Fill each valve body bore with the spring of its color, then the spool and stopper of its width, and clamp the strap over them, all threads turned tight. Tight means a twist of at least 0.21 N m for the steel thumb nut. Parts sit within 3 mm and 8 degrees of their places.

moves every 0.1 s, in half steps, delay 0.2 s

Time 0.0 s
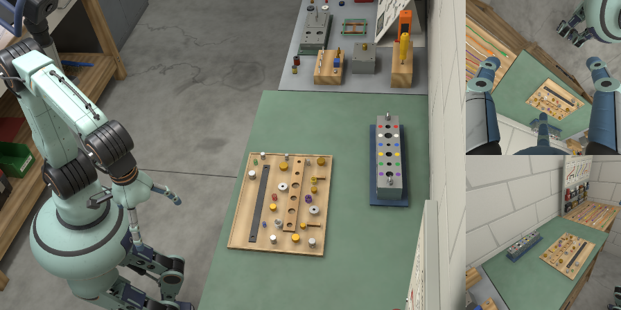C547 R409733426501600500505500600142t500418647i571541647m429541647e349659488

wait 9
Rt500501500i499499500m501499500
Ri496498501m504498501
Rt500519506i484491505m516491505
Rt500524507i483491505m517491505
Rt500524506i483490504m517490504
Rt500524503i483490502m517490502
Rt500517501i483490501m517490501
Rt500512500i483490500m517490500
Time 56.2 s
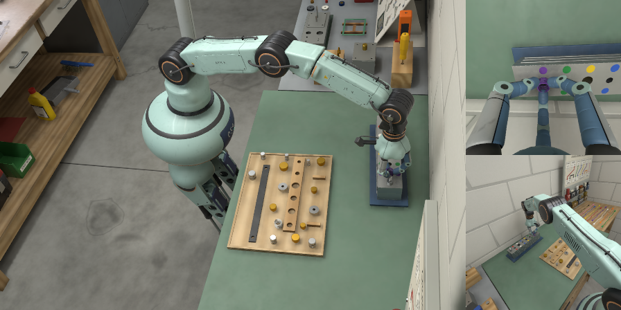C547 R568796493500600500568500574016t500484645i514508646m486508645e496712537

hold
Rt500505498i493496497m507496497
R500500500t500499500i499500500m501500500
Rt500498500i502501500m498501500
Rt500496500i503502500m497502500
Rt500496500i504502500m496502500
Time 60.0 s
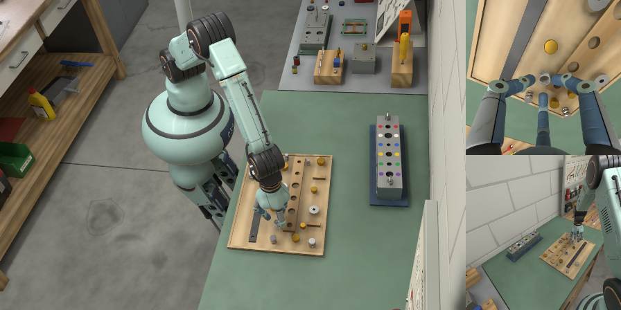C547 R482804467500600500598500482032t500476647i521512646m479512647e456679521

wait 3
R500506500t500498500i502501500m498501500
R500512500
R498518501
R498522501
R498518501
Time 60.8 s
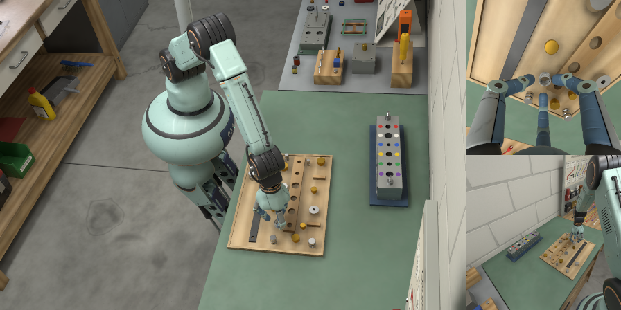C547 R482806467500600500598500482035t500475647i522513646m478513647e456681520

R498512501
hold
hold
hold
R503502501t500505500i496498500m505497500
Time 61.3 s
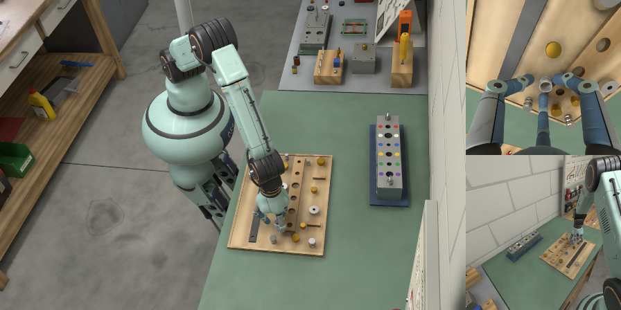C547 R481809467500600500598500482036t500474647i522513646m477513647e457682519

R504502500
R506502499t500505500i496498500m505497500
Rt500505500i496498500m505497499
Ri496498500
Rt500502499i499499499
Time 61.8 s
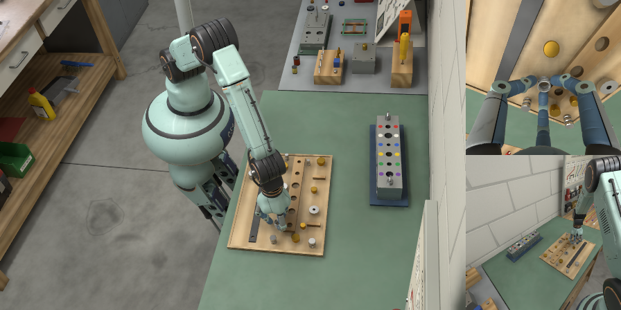C547 R482810467500600500598500482024t500481647i518510646m483509647e457683519

Rt500506497i493496496m508496496
R500498500t500510495i488493493m513493493
R503482501t500511495i485492493m515491492
R506460503t500511495i485492493m515491492
R522440515498494501500
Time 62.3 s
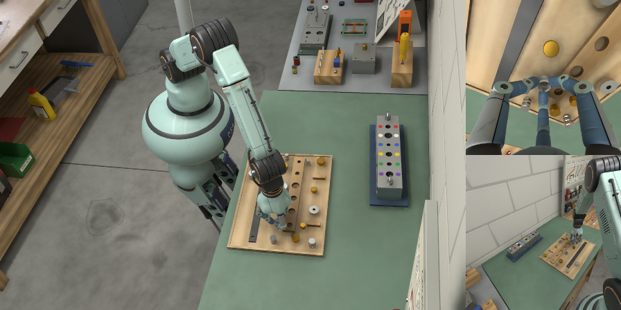C547 R482808467500600500598500482018t500484646i516509645m486508646e457682519

R542430532498488501500
R564448547500482500500
R581468558502478499500
R587488560503478501500
R588494562500476500500
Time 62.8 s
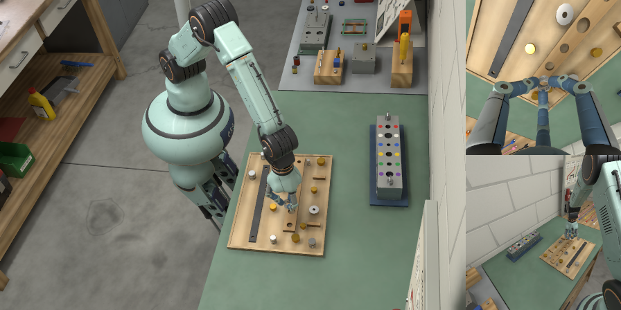C547 R496794477500600500600500495018t500484646i516509646m486508646e460674530

R586498563500474500500
R589496563502470499500
R588498562502470499500
R588498562499470498500
R586498563500470500500
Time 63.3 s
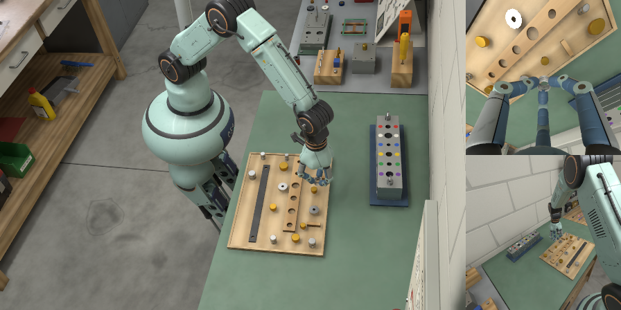C547 R520793493499600500598501520018t500484646i516509646m486508646e472675539

R587496564502470499500
R587498564502470499500
R589498563501470497500
R588498562499470498500
R588496562500472500500
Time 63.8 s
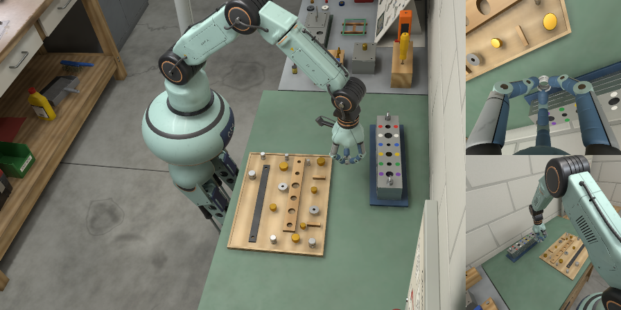C547 R544792511500600500588500547018t500484646i516509646m486508646e483681547

R586498563502472499500
R586498563502474499500
R578500556500476500500
R567502548499478498500
R548504533501480497500
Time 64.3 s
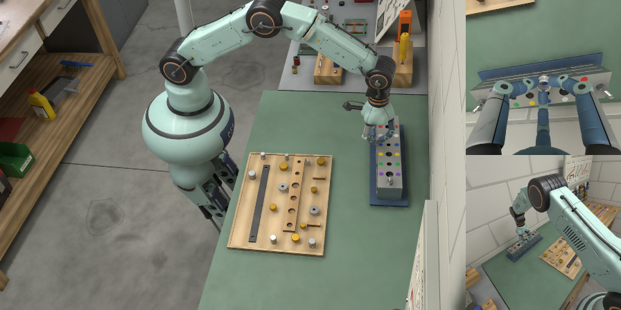C547 R567792527499600500573501568018t500484646i516509646m486508646e495692555

R529504521501482497500
R514504509502490499500
hold
R500502500
hold
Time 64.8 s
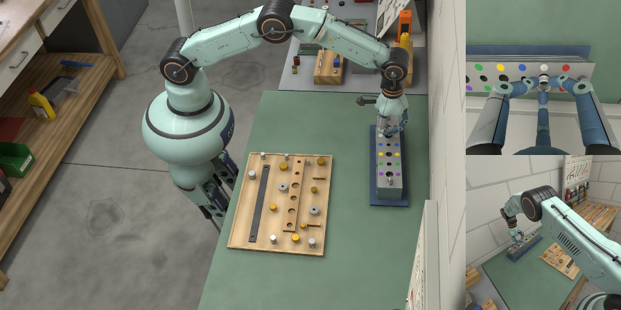C547 R575793532500600500564500577018t500484646i516509646m486508646e499698557

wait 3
R500504500
R502510499
R502512499
R500512500
R500510500
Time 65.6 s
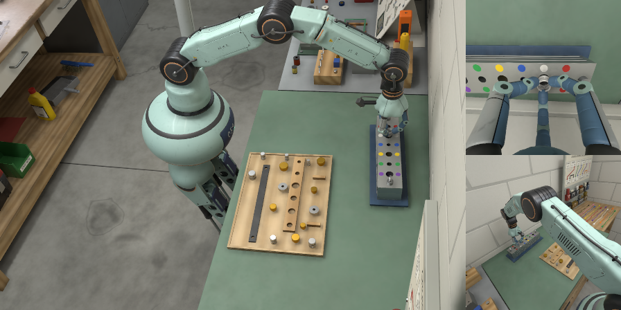C547 R575794532500600500564500577018t500484646i516509646m486508646e499699557

R500510500
hold
hold
hold
Rt500505497i492496496m508496496
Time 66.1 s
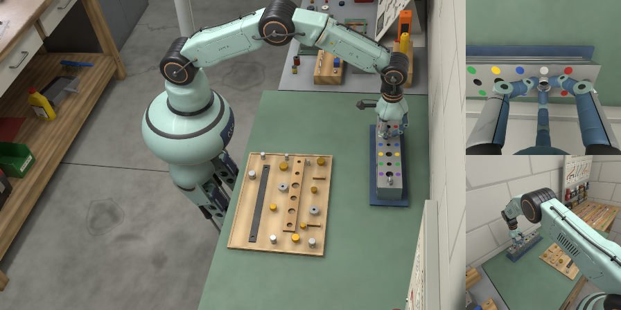C547 R575796532500600500564500577018t500484646i516509646m486508646e499700557

Rt500501500i499500500m501500500
Rt500498500i502501500m498501500
Rt500496500i503502500m497502500
Rt500496500i503502500m497502500
Rt500497500m497502500
Rt500497500m497502500
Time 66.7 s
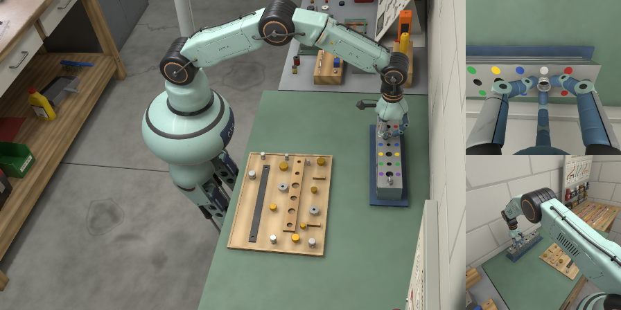C547 R575796532500600500564500577025t500480646i518510646m483509646e499700557

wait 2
Ri501501500
hold
Rm499501500
R493496499
R478488496
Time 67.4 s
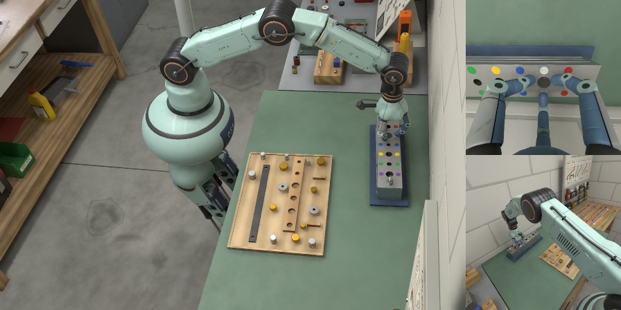C547 R575796532500600500564500577032t500476646i521512646m480511646e499700557

R451486493
R418494487
R400502483
R391506484
R389508485
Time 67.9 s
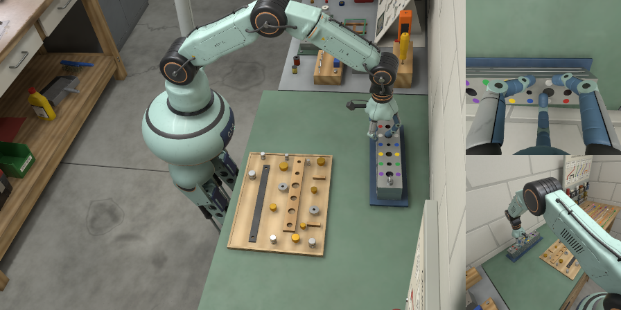C547 R562795530500600500564500576033t500476646i521512646m479512646e491686556

R391510484
R391510484
R391510484
R393510483
R393510483
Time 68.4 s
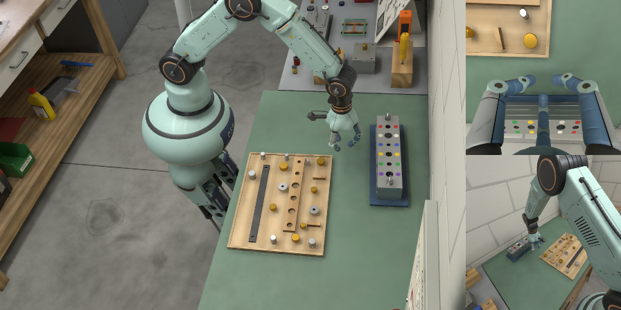C547 R532797526501600500564500576033t500476646i521512646m479512646e477672554

R391510484
R391510484
R390510482
R393510483
R391510484
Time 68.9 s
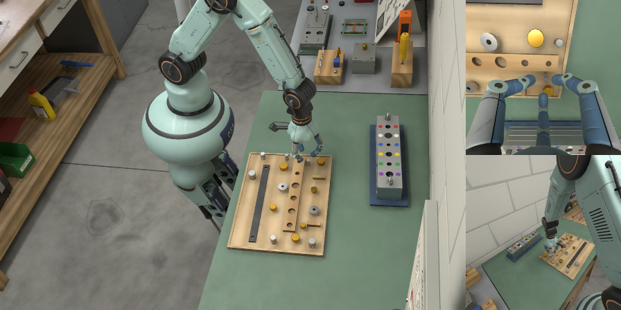C547 R503800522501600500564500576033t500476646i521512646m479512646e464664550

R391510484
R396510484
R408510486
R428506489
R451504493
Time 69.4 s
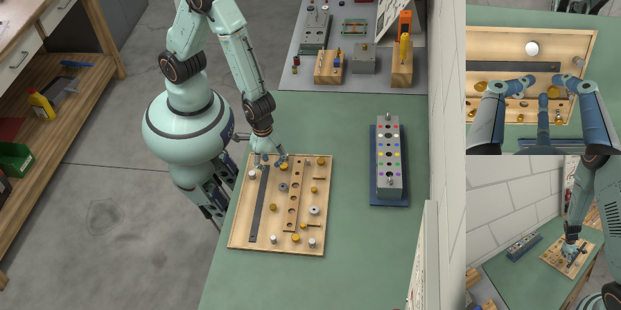C547 R473803518500600500565500576033t500476646i521512646m479512646e453661545

R472504495
R490502499
hold
R500500500
hold
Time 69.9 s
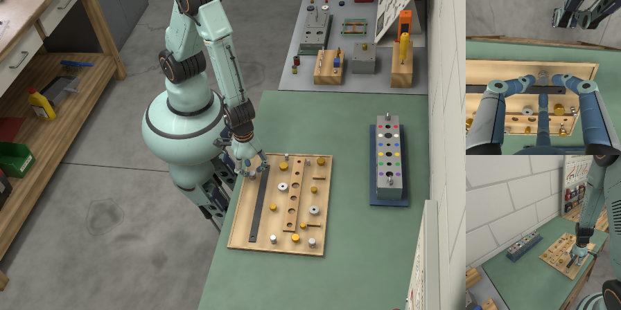C547 R464804516500600500565500576033t500476646i521512646m479512646e450660543

hold
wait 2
R500506500
R500512500
R499520498
R499524498502500499500
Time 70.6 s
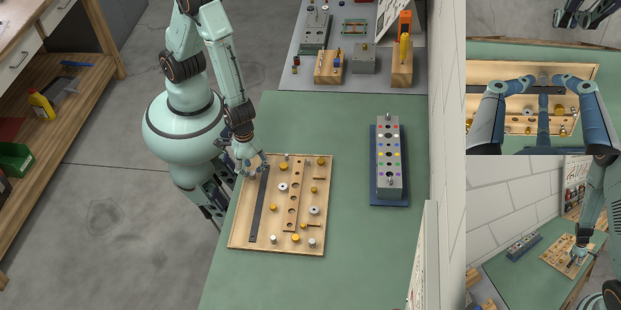C547 R464805516500600500565501576033t500476646i521512646m479512646e451661542

R499520498
R500512500
R500506500
hold
hold
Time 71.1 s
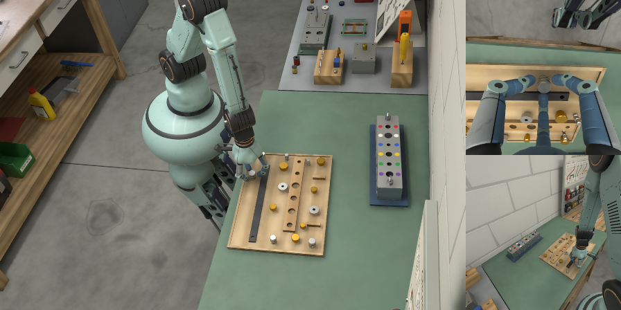C547 R464810516500600500565500576033t500476646i521512646m479512646e453664538

R498502501t500503500i497498500m504498500
hold
R500502500t500503500i497498500
Rt500503500i496498500m504498500
Rt500503500i496498500m503498500
R501498502t500500501i499499500m501499500
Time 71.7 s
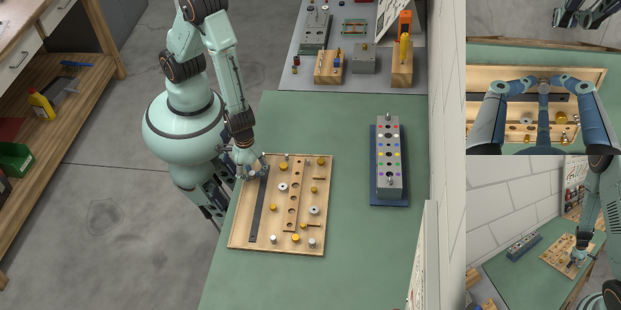C547 R464810516500600500564500576025t500480646i518510646m482510646e453664538

R508488502t500503499i495497497m506497497
R522476504t500508496i489494494m512494494
R552472508t500512494i485492492m515492492
R579474512i486492493m513492493
R596478514
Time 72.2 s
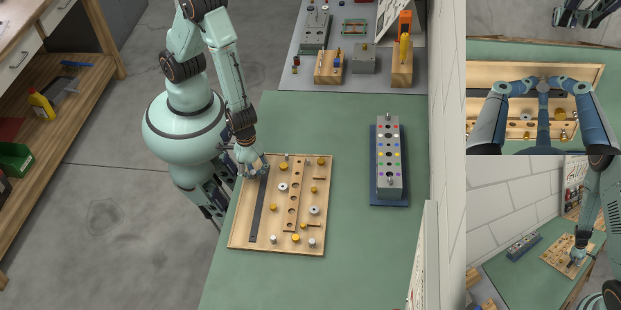C547 R467807516500600500565500576019t500482646i515509645m485508646e454662543

R602480516t500510496
R602482516
R600482517
R599482515
R602482516499500498500
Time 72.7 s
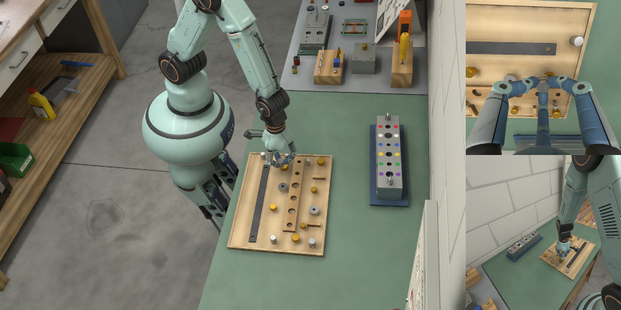C547 R494801520500600500565500576018t500482646i515508645m485508645e463664550

R602484516
R598484518
R600482517
R602482516
R602484516
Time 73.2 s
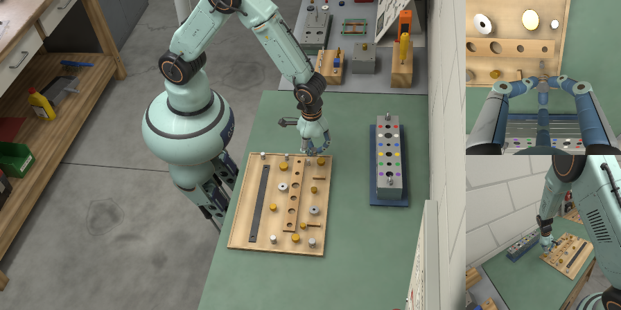C547 R521796525500600500564500576018t500482646i515508645m485508645e473669554

R600486517
R602488516
R599492515
R600494517
R600496517
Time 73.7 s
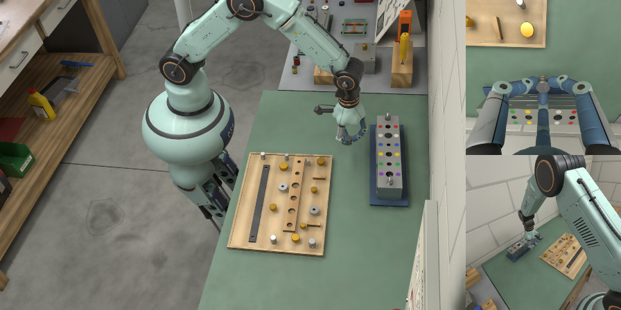C547 R549792529500600500564500576018t500482646i515508645m485508645e486680556

R589500513
R575504512
R552506508
R532506505
R514504501
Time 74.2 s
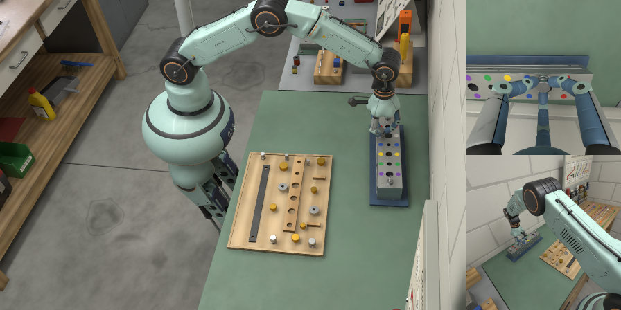C547 R572792533500600500564500577018t500482646i515508645m485508645e497695557

R504500500
R500500500
hold
hold
Rt500510495i488492493
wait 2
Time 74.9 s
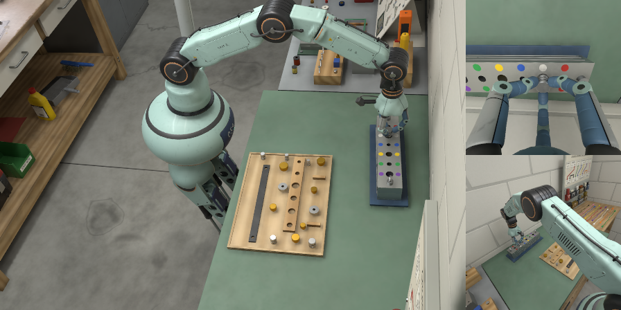C547 R575793533501600500564499577018t500482646i515508645m485508645e498697557

R502502499
R504506498
R502510499
R500512500
R500512500
R500510500
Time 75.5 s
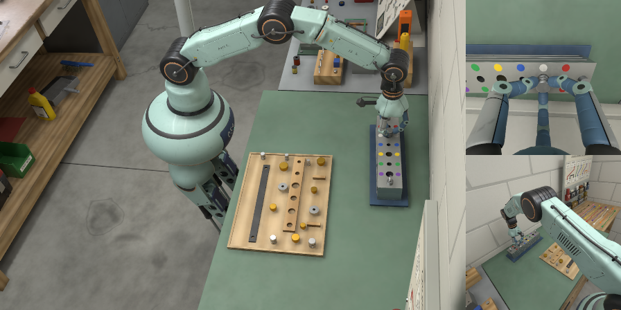C547 R575794533500600500564499577018t500482646i515508645m486508645e499699557

hold
R500502500
hold
hold
Rt500508496i491494495m509494495
Rt500503499i497498499m503498499
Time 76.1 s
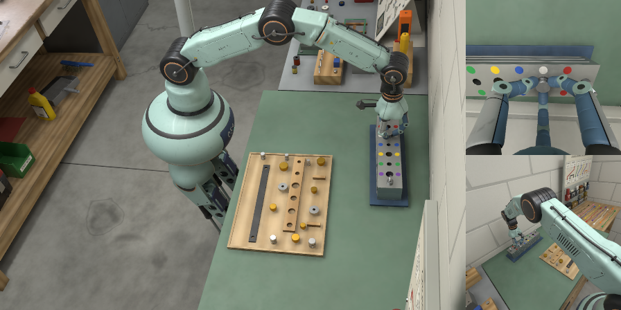C547 R575796533500600500564499577018t500482646i515508645m485508645e499699557

Rt500499500i501501500m499501500
Rt500497500i503502500m497502500
hold
hold
Rt500499500i502501500m498501500
Rt500498501i502501501m498501501
